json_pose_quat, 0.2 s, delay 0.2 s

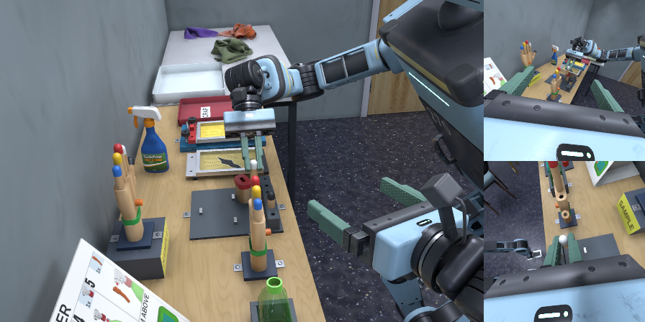R 517 -40 153, -1 73 -68, 100 1 -1, 15. L 414 308 305, 40 -91 -8, -91 -40 -6, 110. Base. Camera 574 744 636, -4 -86 -51, -100 7 -5
{"right": {"position": [0.517, -0.040, 0.153], "rotation": [0.286, -0.647, -0.649, -0.280], "gripper": 0.015}, "left": {"position": [0.414, 0.308, 0.305], "rotation": [0.351, 0.604, -0.420, 0.579], "gripper": 0.110}, "base": [0.000, 0.000, 0.000]}

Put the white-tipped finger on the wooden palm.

{"right": {"position": [0.523, 0.041, 0.191], "gripper": 0.011}}
